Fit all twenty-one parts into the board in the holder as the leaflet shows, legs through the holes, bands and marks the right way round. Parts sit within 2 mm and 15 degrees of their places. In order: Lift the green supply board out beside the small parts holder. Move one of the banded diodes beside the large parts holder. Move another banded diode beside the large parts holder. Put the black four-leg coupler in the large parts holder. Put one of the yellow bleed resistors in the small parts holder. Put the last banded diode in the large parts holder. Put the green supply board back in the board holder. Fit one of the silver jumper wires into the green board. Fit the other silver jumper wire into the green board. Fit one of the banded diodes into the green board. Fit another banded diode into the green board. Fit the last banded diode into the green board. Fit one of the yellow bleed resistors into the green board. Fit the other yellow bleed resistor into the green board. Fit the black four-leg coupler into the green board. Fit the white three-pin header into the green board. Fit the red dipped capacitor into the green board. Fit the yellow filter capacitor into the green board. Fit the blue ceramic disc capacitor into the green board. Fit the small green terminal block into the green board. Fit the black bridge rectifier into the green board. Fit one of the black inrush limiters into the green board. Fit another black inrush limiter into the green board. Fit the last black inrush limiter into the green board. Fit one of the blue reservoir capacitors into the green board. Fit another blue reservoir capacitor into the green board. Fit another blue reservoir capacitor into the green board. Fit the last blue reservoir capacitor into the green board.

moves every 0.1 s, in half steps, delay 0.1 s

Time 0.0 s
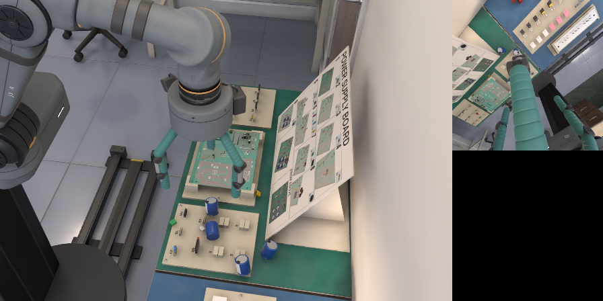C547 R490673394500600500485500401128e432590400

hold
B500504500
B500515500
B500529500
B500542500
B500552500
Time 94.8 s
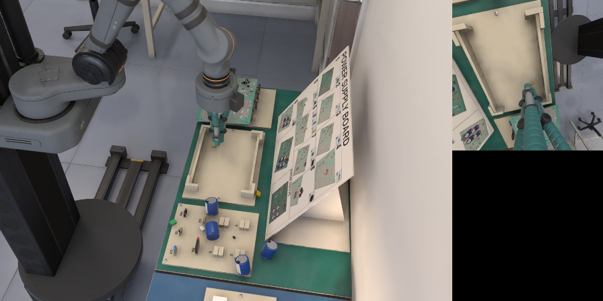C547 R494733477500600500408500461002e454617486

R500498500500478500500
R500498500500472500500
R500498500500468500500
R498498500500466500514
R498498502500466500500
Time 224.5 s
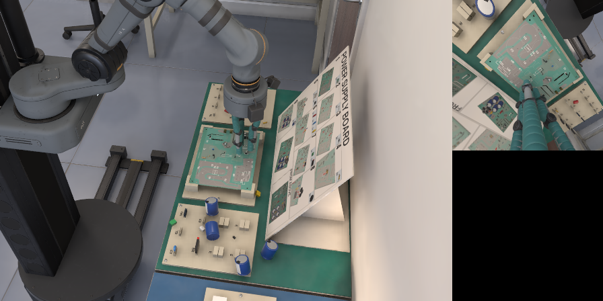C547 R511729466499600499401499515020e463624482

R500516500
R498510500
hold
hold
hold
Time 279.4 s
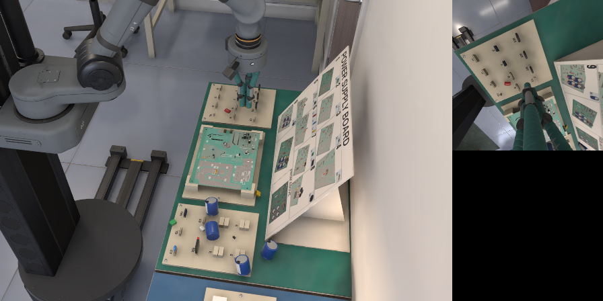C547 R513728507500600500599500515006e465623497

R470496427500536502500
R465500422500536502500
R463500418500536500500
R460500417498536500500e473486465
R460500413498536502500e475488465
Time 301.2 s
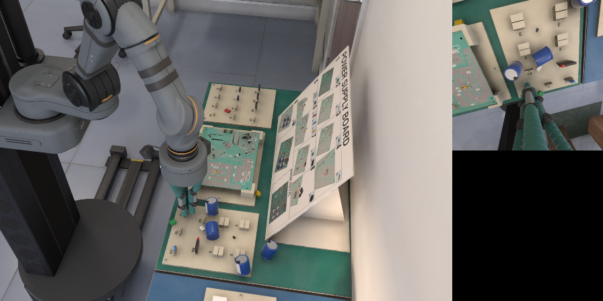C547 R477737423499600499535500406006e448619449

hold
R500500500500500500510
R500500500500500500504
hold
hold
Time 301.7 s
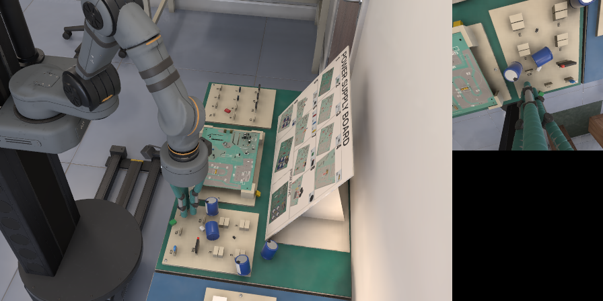C547 R478737423498600499534500406010e449619449

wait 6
R500500502
hold
hold
hold
hold
R500496500
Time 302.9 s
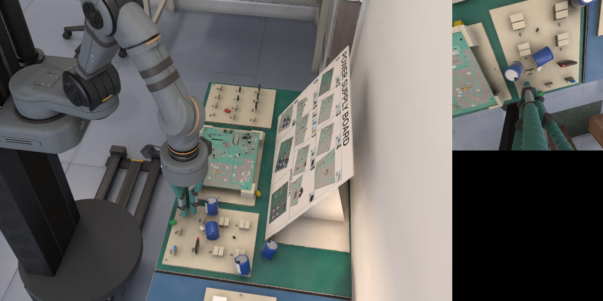C547 R478737423498600499534500406010e449619449

R500494500
R500492500
R500490498
R500482498
R500474500
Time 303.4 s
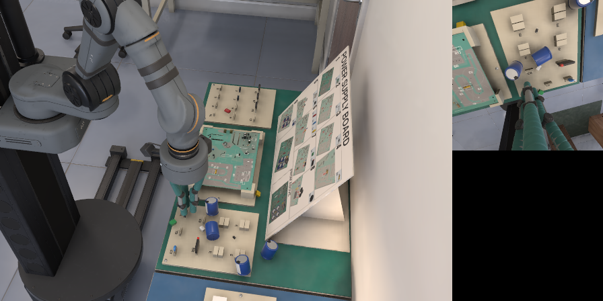C547 R478735423498600499534500406010e448618450

R500464502500496500500
R500460500498492500500
R497470496492484503500
R497482496490476503522
R498492498488472504500
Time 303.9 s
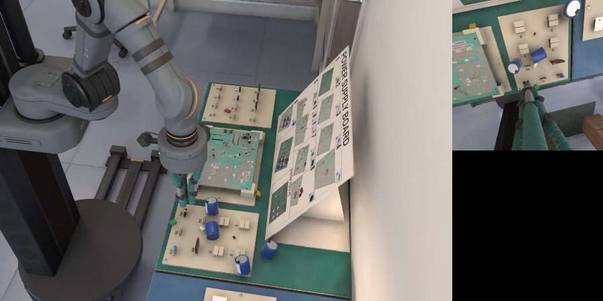C547 R477727423498600496540497409010e443615454

R495496497487470506500
R495500497489470506500
R495504497491472505500
R495508497491476505500
R497514496491480507500
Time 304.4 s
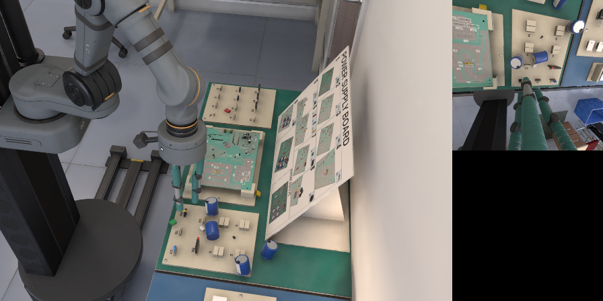C547 R476726422497599485564490424032e442614459

R498524498491482507500
R498530498493484505500
R498532498496488503500
R500530498498494500500
R500526500498498500500
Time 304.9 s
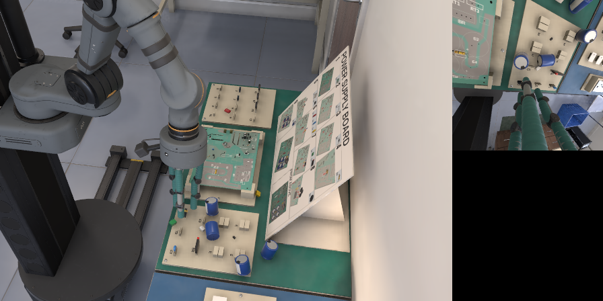C547 R476732421495597478576489436032e446616459

R500518502
hold
R498502500500500500500
R498500498
hold
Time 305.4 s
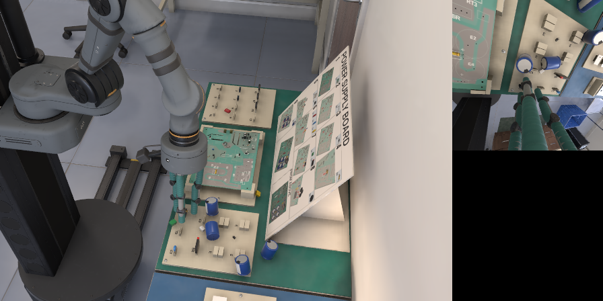C547 R475736421495597477577489437032e449617458

hold
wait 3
R502500502500502500500
hold
R500500502500502500500
R500500500
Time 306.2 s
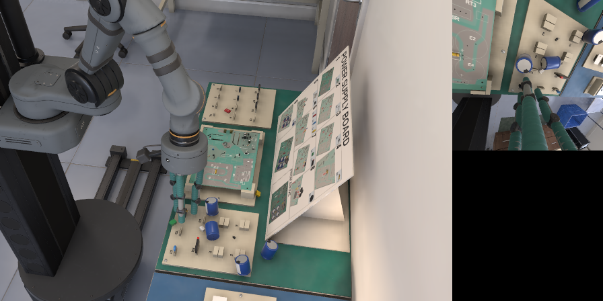C547 R476736421495597477576489437032e449617458

hold
hold
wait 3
R500500500502500502500
hold
R500500500502500502500
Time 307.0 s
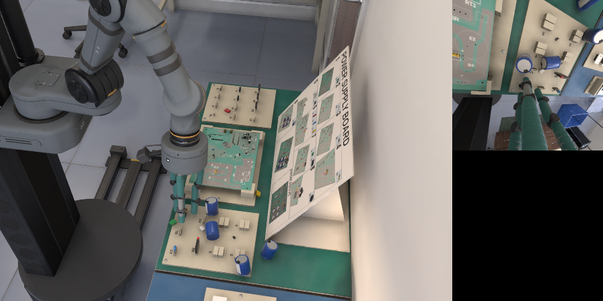C547 R476736421494597477576490436032e450617458

hold
hold
hold
R500500500500500500492
hold
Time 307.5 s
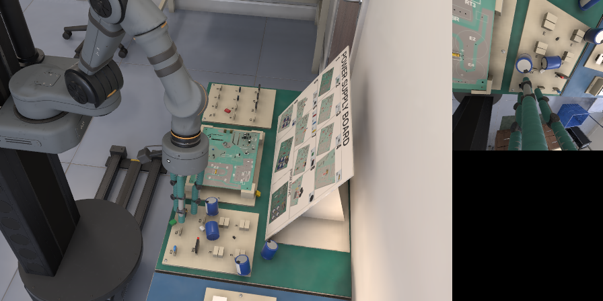C547 R476736421494597478576491436032e450618457

hold
hold
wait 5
R500498500
R500494500
R500494500
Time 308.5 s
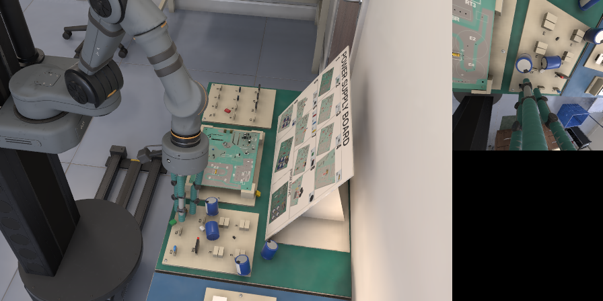C547 R476736421493597478576491436026e450617457

R500494500
R500492500
R500486500500496500500
R502480500500492502500
R503476504502488502500
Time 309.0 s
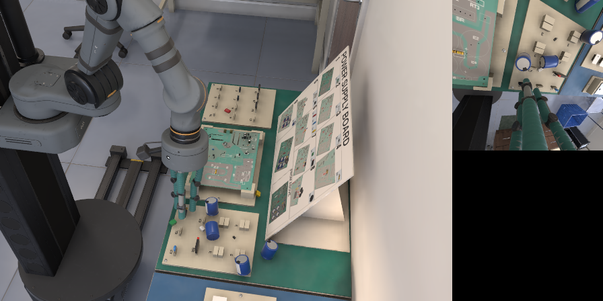C547 R476733421494597478578491438026e448616458

R505476507505484503500
R506478511505478503500
R510480515505472505500
R513484518507470505500
R515490522507468505500
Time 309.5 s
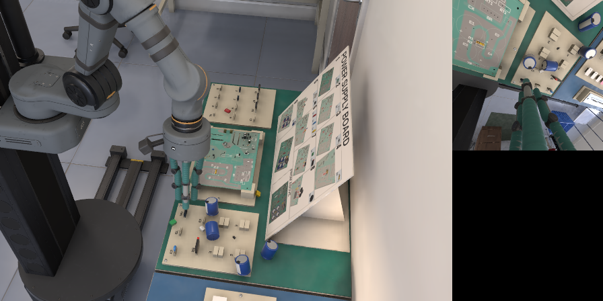C547 R478727424495598481589496455026e444614460

R515494522507466505500
R518498526506464503500
R518500526506466503500
R516500526506466503500
R518500526506466503500
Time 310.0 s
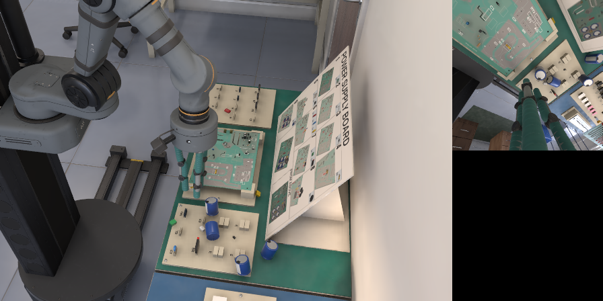C547 R482726431496599485599502486026e444614461

R518502526506466503500
R518502528506466501500
R518500528506466501500
R518500528506466501500
R518500526506466501500
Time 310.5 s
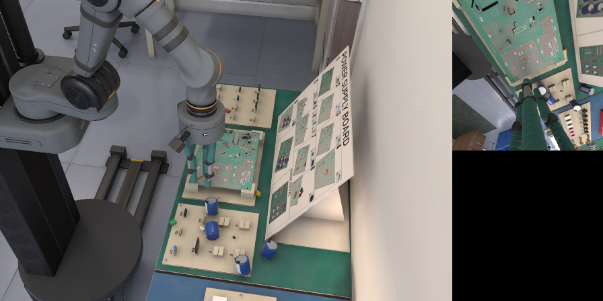C547 R487726439498599490598504519026e445614462

R518500526506466501500
R518500526504466501500
R518502526504466499500
R517502524506466499500
R513502520506468499500
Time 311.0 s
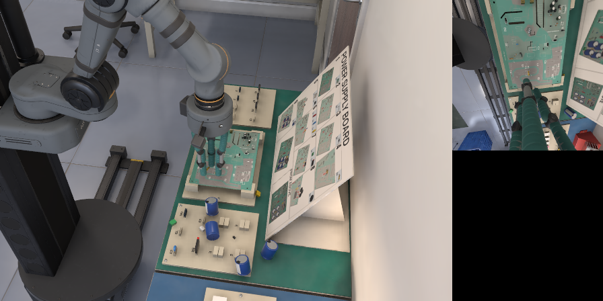C547 R491726446499600494586504550026e447615463

R513504518504470499500
R510506515504474499500
R508506513504478499500
R505508509504480499500
R505508507502482500500
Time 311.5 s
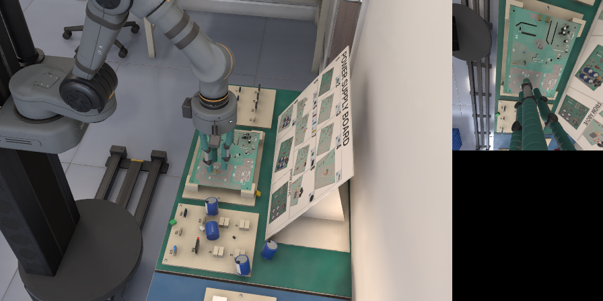C547 R494728451501600498570501571026e449616463

R505510503502488500500
R502514502500492500500
R500516500500494500500
R500514500
R500508500
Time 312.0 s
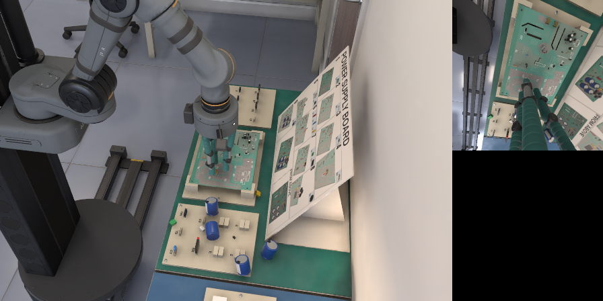C547 R495731452501600499563501578026e451617462

hold
hold
hold
hold
R500502500502502498500
R500504500
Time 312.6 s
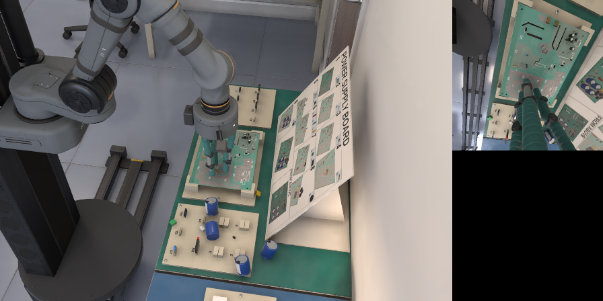C547 R495732452501600499563500577026e452617462

R500504500502500500500
R500504500
hold
hold
hold
hold
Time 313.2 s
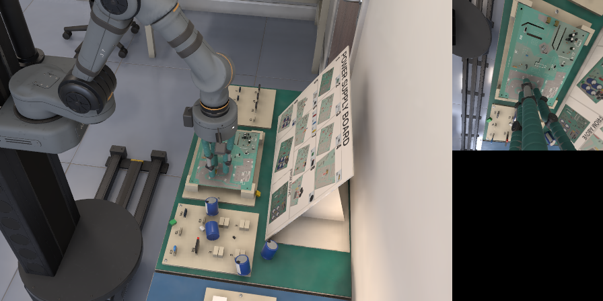C547 R495733452501600500564499577026e452618461

hold
hold
hold
R500502500500502498500
R500502500499502496500
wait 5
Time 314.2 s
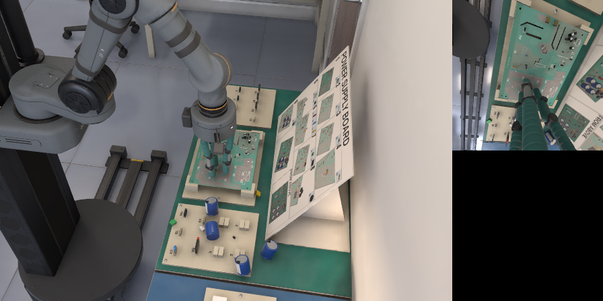C547 R495733452503600500564498576026e451617461

R500500500498500498500
hold
hold
R502502500
hold
R500502500
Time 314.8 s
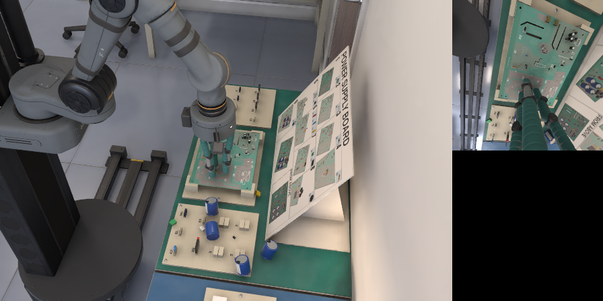C547 R495733452504600499564498577026e451617461

R500502500
R500500500
hold
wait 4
R498498500
hold
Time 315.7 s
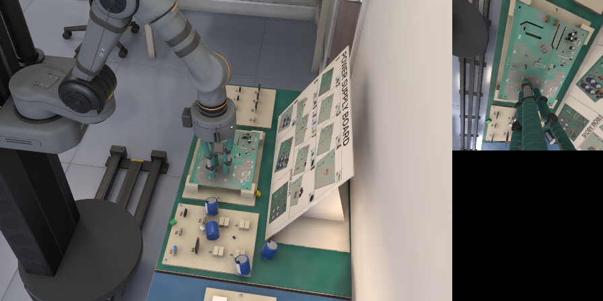C547 R495733452504600499564498576026e451617461

R500498500
hold
hold
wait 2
R498500500500502500500
hold
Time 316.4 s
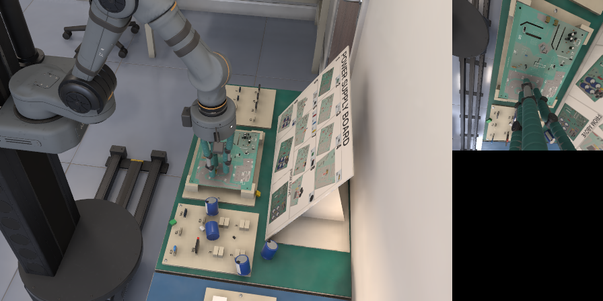C547 R495733452504600499565498576026e451617461

hold
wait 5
R500500500498500498500
R500502500
R500502500500500498500
hold
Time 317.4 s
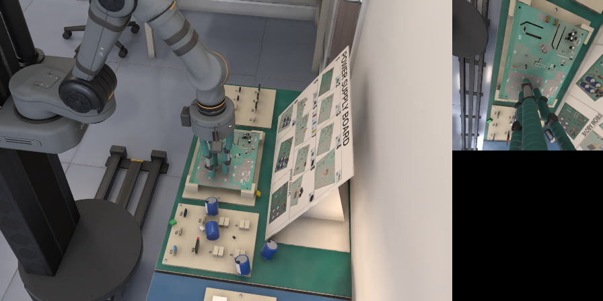C547 R494733452505600498565499576026e450617462

R500502500
R500504500
hold
R500500500
hold
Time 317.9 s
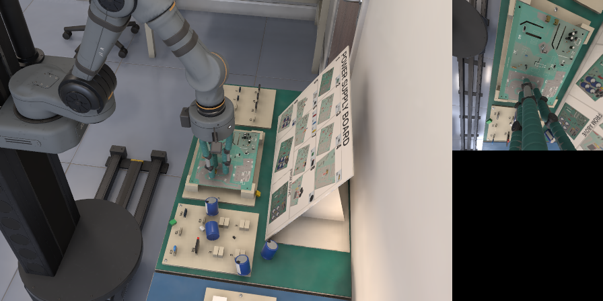C547 R494733452505600498565498576026e450617462

hold
hold
hold
hold
R500498500
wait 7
R500498500500500498500
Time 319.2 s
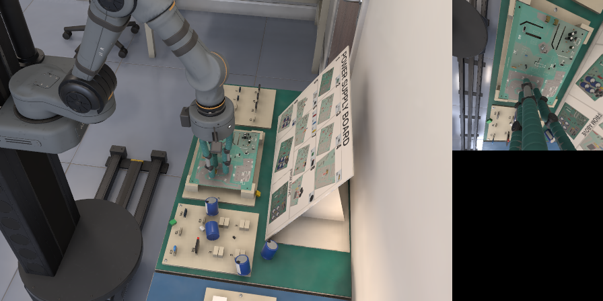C547 R495733452505600498565498576026e450617462

hold
hold
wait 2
R500502500
R500504500
hold
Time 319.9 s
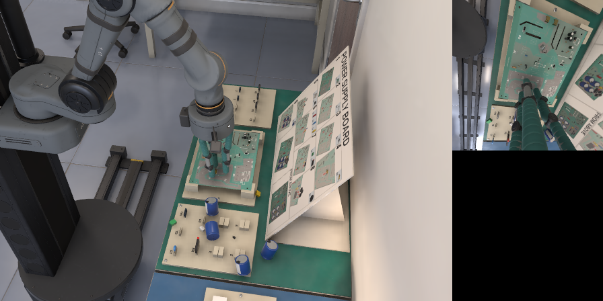C547 R495733452506600498565497576026e450616462

R500502500
R500500500
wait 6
R500498500
hold
hold
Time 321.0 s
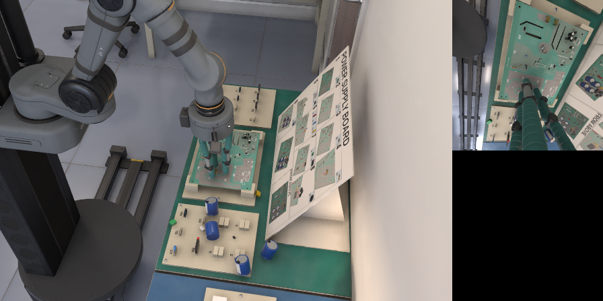C547 R495733452506600498565497576026e450616462

hold
hold
R500500500498500500500
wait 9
R500502500
hold
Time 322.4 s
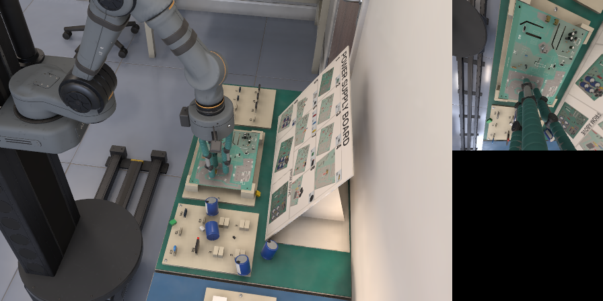C547 R495733452506600497565498576026e450616462

R500502500
R500500500
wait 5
R500498500
hold
hold
hold
R500500500502500500500
